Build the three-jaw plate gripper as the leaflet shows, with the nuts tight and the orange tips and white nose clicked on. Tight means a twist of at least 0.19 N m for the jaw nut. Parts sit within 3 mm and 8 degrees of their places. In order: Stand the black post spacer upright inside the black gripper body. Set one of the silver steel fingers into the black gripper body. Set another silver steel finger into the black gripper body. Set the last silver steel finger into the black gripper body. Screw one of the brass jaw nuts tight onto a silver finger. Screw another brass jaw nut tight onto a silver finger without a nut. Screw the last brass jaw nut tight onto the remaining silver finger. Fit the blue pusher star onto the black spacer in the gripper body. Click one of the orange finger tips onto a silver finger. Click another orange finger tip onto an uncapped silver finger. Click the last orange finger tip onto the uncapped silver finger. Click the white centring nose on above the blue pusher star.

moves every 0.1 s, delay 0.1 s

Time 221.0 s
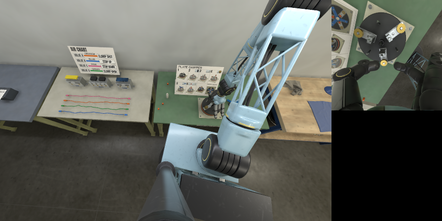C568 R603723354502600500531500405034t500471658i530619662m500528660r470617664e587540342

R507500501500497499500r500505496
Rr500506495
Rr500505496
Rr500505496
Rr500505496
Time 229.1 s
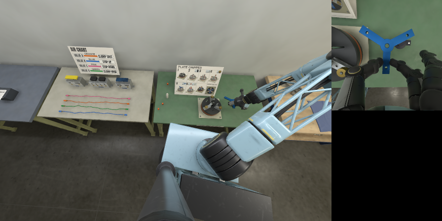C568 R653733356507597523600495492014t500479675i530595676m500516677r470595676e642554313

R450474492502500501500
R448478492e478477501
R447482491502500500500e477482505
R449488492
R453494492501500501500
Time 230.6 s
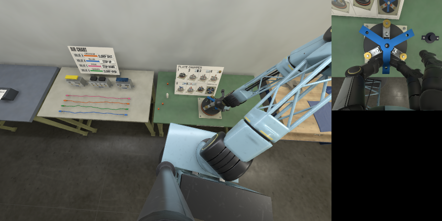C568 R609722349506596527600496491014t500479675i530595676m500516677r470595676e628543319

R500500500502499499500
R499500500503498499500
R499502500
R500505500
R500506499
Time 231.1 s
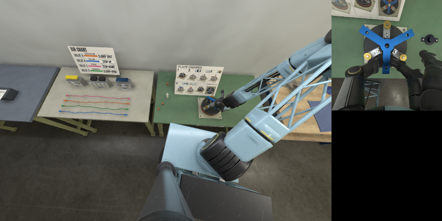C568 R609723350507595530600495493014t500479675i530595676m500516677r470595676e630545319

R500506499
R500506499
R500506500
R500506500
R500505500
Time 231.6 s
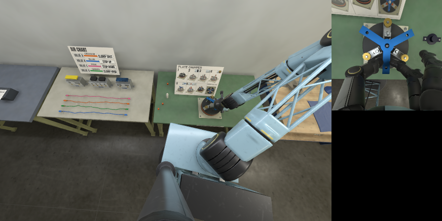C568 R609726350506595530600495493014t500479675i530595676m500516677r470595676e632548320

R500505500
R500505500
R500504500
R500503500
R500503500
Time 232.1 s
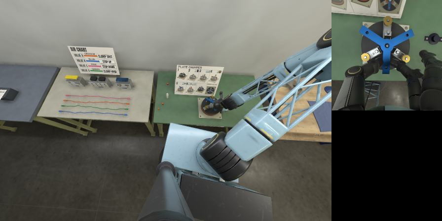C568 R609729350506595530600495493014t500479675i530595676m500516677r470595676e633551321

R500503500
R500504500
R500505500
R500506499
R500506500
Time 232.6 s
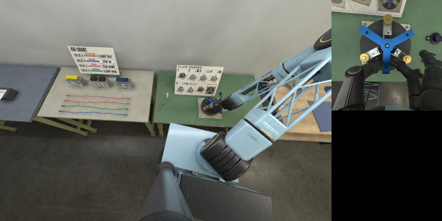C568 R609731350506595530600495493014t500479675i530595676m500516677r470595676e635554322

R499506500
R499505500
R500505500
R500504500
hold
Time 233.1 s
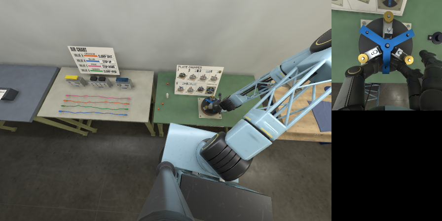C568 R609734350506595530600495493014t500479675i530595676m500516677r470595676e636557324

hold
hold
Rt500511496m500483494
R500500500t500499500m500499500
Rm500501500
Rt500499500
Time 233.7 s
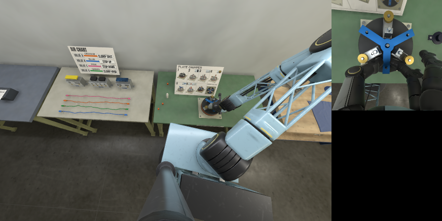C568 R609734350506595530600495493015t500479675i530595676m500517678r470595676e636558324

Rm500500499
Rt500499500
Rt500496500m500503500
Rm500503500
hold
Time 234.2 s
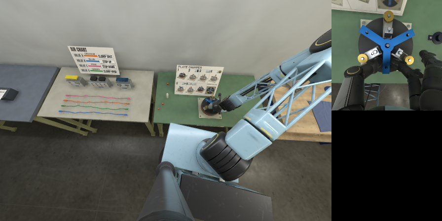C568 R609734350506595530600495493020t500476675i530595676m500519678r470595676e636558324

Rt500499500i500514493m500503500r500514493
Ri500520489r500520489
Ri500522486m500502500r500522486
Ri500516489r500515489
Ri500511491r500511491
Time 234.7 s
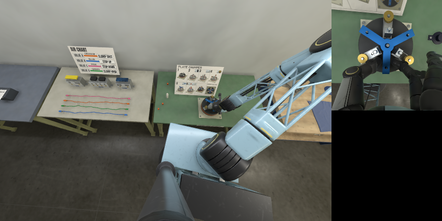C568 R609735350506595530600495493026t500474675i530612667m500523678r470613667e636558324

Ri500506495
R499494500i500502498r500504497
R499483500r500502498
R491474502501500502500i500505496r500501499
R476469504501500505500
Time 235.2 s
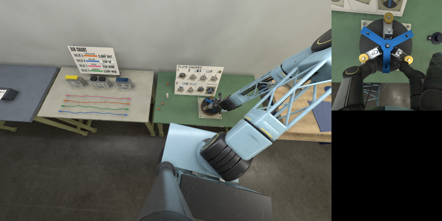C568 R609732350507595530600495493027t500474675i530621661m500524678r470624657e635555323

R462471507501500507500
R452477510501500509500i500501499
R448483511502500509500t500499500m500501500
R447487510502500509500
R446491510502500508500
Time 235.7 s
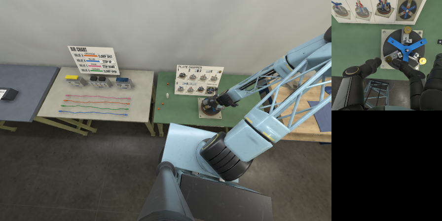C568 R590719354496595532599507493027t500474675i530625657m500524678r470624657e629544320

R444495511502500507500
R444498511502500505500
R444501510503501504500
R444504510
R444508510502500501500
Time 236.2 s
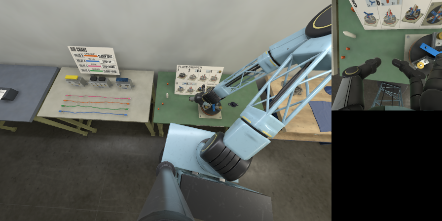C568 R561716360487593536598517492029t500473675i530625657m500525678r470624657e622549331

R445511511503500499500
R445514510503501498500
R447517509503501497500
R448520509502500496500
R450522508502500495500
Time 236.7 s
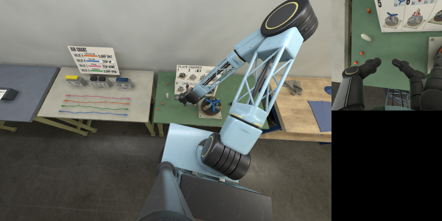C568 R533722365489591539598516491029t500473675i530625657m500525678r470624657e601562352

R451523508503501494500
R453525508503501493500
R454527508502500493500
R456528508502500492500
R460529507502500492500
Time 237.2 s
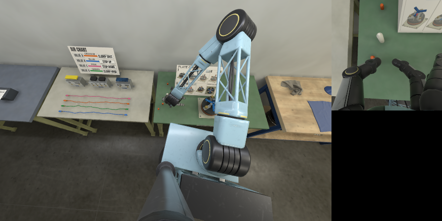C568 R509735370499590543599505491029t500473675i530625657m500525678r470624657e569577367

R465529505502500493500
R475526504502500495500
R485522502501500497500
R494516501
R499511500
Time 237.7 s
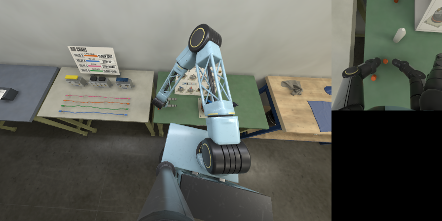C568 R494749374509589545599495491029t500473675i530625657m500525678r470624657e545592372

R500505500501500500500
hold
R500500500
hold
hold
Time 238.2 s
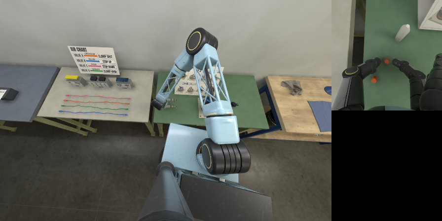C568 R493752374509588546599494491029t500473675i530625657m500525678r470624657e544595372

hold
hold
R501501500
R502502501499500500500
R502504501
R501505500
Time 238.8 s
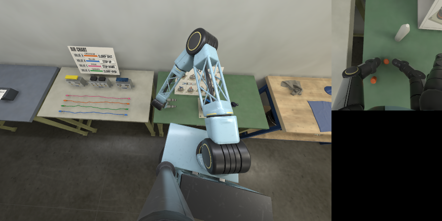C568 R493753374509589545599494491029t500473676i530625657m500525678r470624657e544596372

R500506499
R500506500
R500506500
R500505500
R500504500
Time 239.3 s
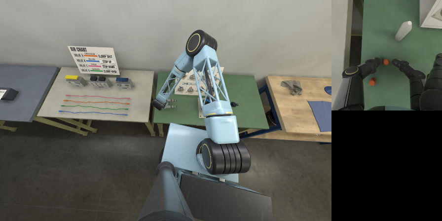C568 R494756374509589545599494491029t500473675i530625657m500525678r470624657e544598373

R501504500
R501504500
R501503500
R500500500
Rt500500501
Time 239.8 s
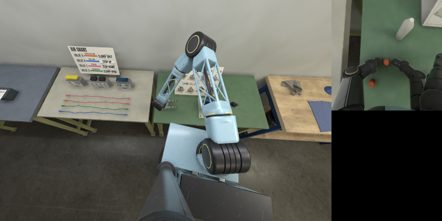C568 R494757374509589545599495491028t500473675i530625657m500525678r470624657e544600373

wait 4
Rt500501500
Rt500504500m500496500
Rt500505500m500495500
Rt500505500
Rt500505500m500495500
Rt500505500m500495500
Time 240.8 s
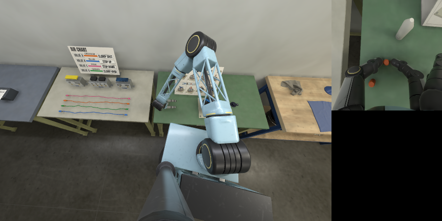C568 R494757374509589545599495491019t500478676i530625657m500520678r470624657e544600373

Rt500505500m500495500
Rt500501500m500499500
Rt500504498i500498502m500493497r500498502
Rt500507497i500494505m500488495r500494505
Rt500509496i500493506m500485494r500493506
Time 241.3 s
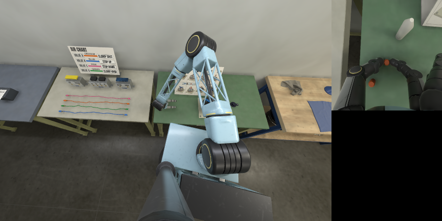C568 R494757374509589545599495491014t500481676i530624658m500517678r470623658e544600373

Rt500506498i500492506m500491497r500492506
Rt500503499i500492506m500495498r500492506
Ri500492506r500492506
Ri500492505r500492505
Ri500493504m500494498r500492505
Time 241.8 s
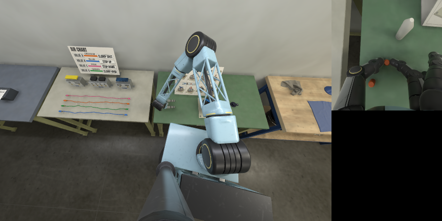C568 R494757374509589545599494491013t500481676i530612667m500518678r470612667e544600373

R500493499r500493504
R500483499i500495503r500495503
R507472500
R518465499
R531464498
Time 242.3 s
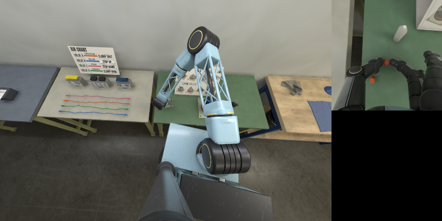C568 R496749374509589545599494491014t500481676i530603672m500518678r470603672e545594372

R541469497
R547474496t500504498i500498501m500492497r500498501
R549476496t500505498i500496502m500491497r500495502
R550478496t500506498i500495502m500489496r500494503
R550479496t500505498i500495502m500491497r500495503
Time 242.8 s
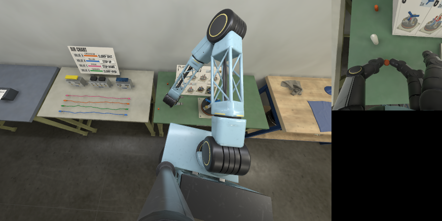C568 R517734371509589545599495491013t500481675i530600674m500517678r470600673e562576367

R551481497t500503499i500498501m500494498r500499501
R551482496i500502499r500502499
R552483496i500504498r500503498
R552484496500500499500i500504498r500504498
R553485496e542478475
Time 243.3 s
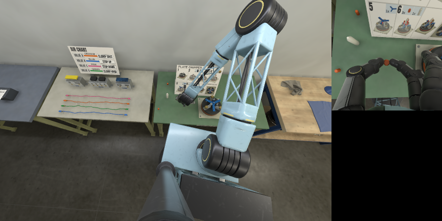C568 R544725369509589545599494491013t500481676i530600674m500517678r470599674e584562358

R552487496t500504499
R553488496
R554490496
R553491496
R554492496500500499500m500495498r500499500
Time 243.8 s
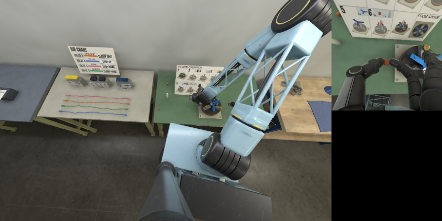C568 R571719367510589545599494491013t500481676i530601673m500517678r470602673e605551343

R554493496t500505498i500499501m500493497r500498501
R554495496t500504499m500494498
R551497496t500505498i500497501m500492497r500498501
R547499496t500506498i500496502m500491497r500497502
R539500496t500507497i500496502m500489496r500496502
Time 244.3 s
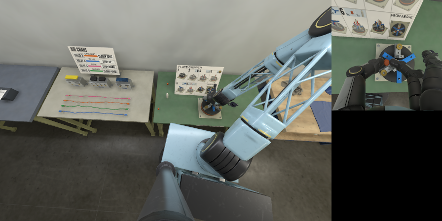C568 R598716364510589545599493492013t500481676i530599674m500517678r470600674e621545327

R531501497t500506498i500497502m500491497r500496502
R522502499t500503499i500499500m500495499r500499500
R511505499i500502499m500495498r500502499
R504505500i500504498r500504498
Ri500505498r500504498
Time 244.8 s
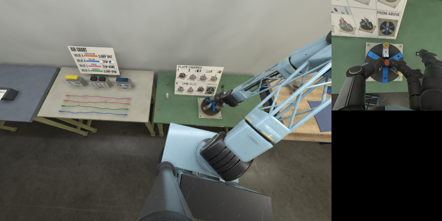C568 R609718363510589545599493492013t500481676i530597675m500517678r470598675e630545318

hold
R500500500i500502498r500503499
hold
R500500500
hold
hold
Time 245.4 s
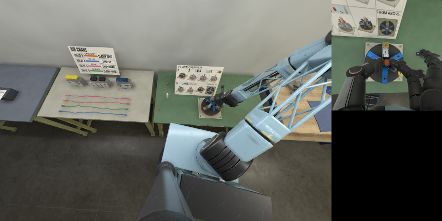C568 R610718363510589545599493491013t500481676i530601672m500517678r470602673e631546319

hold
R500501501
R500501503
R500502505500500499500
R501502506
R500502506
R501501506
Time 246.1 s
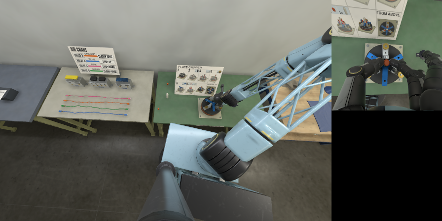C568 R610719365511589545599492492013t500481676i530602672m500517678r470602673e630546320

R501501505
R500502506
R500502506
R500502505
R500502502
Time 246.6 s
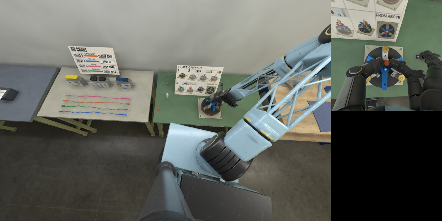C568 R610720368511589545599492491013t500481676i530602672m500517678r470602673e629547322

R500503500
R500503500
R500503500
R500503500
R500503500
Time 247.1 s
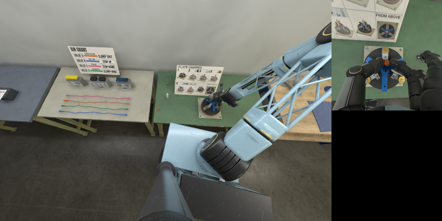C568 R610721369511589545599492491013t500481676i530602672m500517678r470602673e630548323

R500503500
R500504500
R500504500
R501504500
R501504500
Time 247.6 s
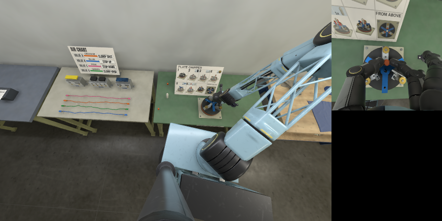C568 R610723369511589545599492491014t500481676i530602672m500517678r470602673e631551324

R500504500
hold
R500500500t500504499i500499501m500492498
Ri500497502r500498501
Ri500495503r500497501
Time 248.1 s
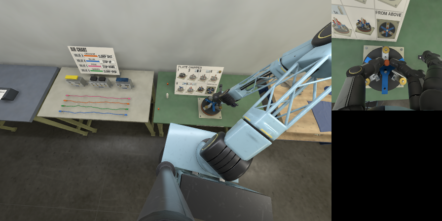C568 R610724369511589545599492491013t500481675i530602672m500517677r470602673e631552324

Rt500505498i500495503
R500500500i500496502m500492497r500496502
Rr500495502
Rt500503499m500495498r500497501
Rt500501500i500501500m500499500r500501499
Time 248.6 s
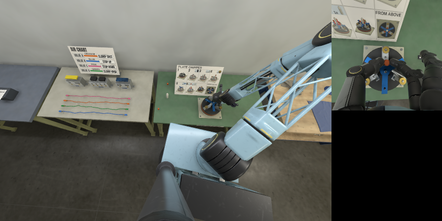C568 R610724369511589545599492491013t500481675i530596676m500517678r470597675e631551324

Rt500499500i500502499m500501500r500504498
hold
Rt500499500m500501500
Rt500498500
Rt500496500m500503500
Rt500496500
Ri500508496r500507496
Ri500517490r500514492
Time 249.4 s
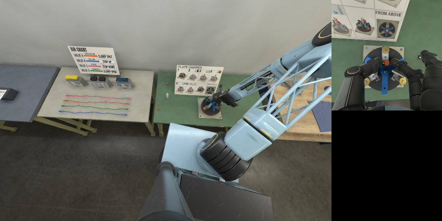C568 R610724369511589545599492491022t500477676i530597675m500521678r470599674e631551324

R500499499i500519488m500501500r500516490
R500497499i500517488r500514490
R500495499i500511492r500512491
R500494499i500508494
R500494499t500503500i500505496m500496500r500506495
